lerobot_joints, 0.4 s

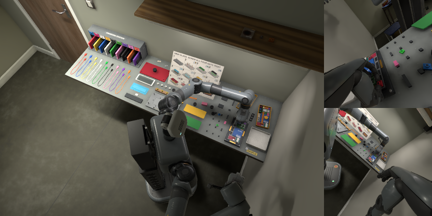R joints 95 141 -62 125 -44 91 144, 276 -317 1179, -4 -24 -97, 65 73 -21, 96, tips 17 -13 122, 29 106 123, 6 107 125, -18 107 121. L joints 52 47 -44 86 101 -89 -77, 560 142 828, 3 2 -100, 48 87 4, 2, tips 17 -32 108, 25 -57 109, 6 -44 65, -13 -41 59. Torso joints 577. Base. Camera 14 -427 2304, 2 48 -88, 98 -20 -8
{"right_j1.pos": 95.4, "right_j2.pos": 141.4, "right_j3.pos": -61.6, "right_j4.pos": 124.5, "right_j5.pos": -44.3, "right_j6.pos": 91.5, "right_j7.pos": 143.8, "right_grip.pos": 100, "right_thumb_x.pos": 16.9, "right_thumb_y.pos": -12.7, "right_thumb_z.pos": 121.9, "right_index_x.pos": 29.1, "right_index_y.pos": 106.0, "right_index_z.pos": 123.5, "right_middle_x.pos": 5.6, "right_middle_y.pos": 107.0, "right_middle_z.pos": 124.6, "right_ring_x.pos": -18.0, "right_ring_y.pos": 106.8, "right_ring_z.pos": 121.1, "left_j1.pos": 51.7, "left_j2.pos": 46.5, "left_j3.pos": -43.9, "left_j4.pos": 86.1, "left_j5.pos": 101.3, "left_j6.pos": -89.2, "left_j7.pos": -77.1, "left_grip.pos": 2, "left_thumb_x.pos": 17.0, "left_thumb_y.pos": -31.8, "left_thumb_z.pos": 108.0, "left_index_x.pos": 24.9, "left_index_y.pos": -57.2, "left_index_z.pos": 109.0, "left_middle_x.pos": 5.6, "left_middle_y.pos": -43.9, "left_middle_z.pos": 65.4, "left_ring_x.pos": -13.4, "left_ring_y.pos": -41.5, "left_ring_z.pos": 58.7, "t1.pos": 577.3, "forward.pos": 0.0, "left.pos": 0.0, "turn_left.pos": 0.0}

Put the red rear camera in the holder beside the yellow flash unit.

{"right_j1.pos": 95.4, "right_j2.pos": 141.4, "right_j3.pos": -61.6, "right_j4.pos": 124.5, "right_j5.pos": -44.3, "right_j6.pos": 91.5, "right_j7.pos": 143.8, "right_grip.pos": 100, "right_thumb_x.pos": 16.8, "right_thumb_y.pos": -12.7, "right_thumb_z.pos": 121.9, "right_index_x.pos": 29.1, "right_index_y.pos": 105.9, "right_index_z.pos": 123.5, "right_middle_x.pos": 5.6, "right_middle_y.pos": 107.0, "right_middle_z.pos": 124.6, "right_ring_x.pos": -18.0, "right_ring_y.pos": 106.8, "right_ring_z.pos": 121.1, "left_j1.pos": 51.5, "left_j2.pos": 46.3, "left_j3.pos": -44.0, "left_j4.pos": 85.8, "left_j5.pos": 101.1, "left_j6.pos": -89.0, "left_j7.pos": -77.5, "left_grip.pos": 0, "left_thumb_x.pos": 18.0, "left_thumb_y.pos": -36.1, "left_thumb_z.pos": 105.5, "left_index_x.pos": 24.8, "left_index_y.pos": -52.9, "left_index_z.pos": 106.8, "left_middle_x.pos": 5.6, "left_middle_y.pos": -43.9, "left_middle_z.pos": 65.3, "left_ring_x.pos": -13.3, "left_ring_y.pos": -41.5, "left_ring_z.pos": 58.6, "t1.pos": 577.3, "forward.pos": 0.0, "left.pos": 0.0, "turn_left.pos": 0.0}
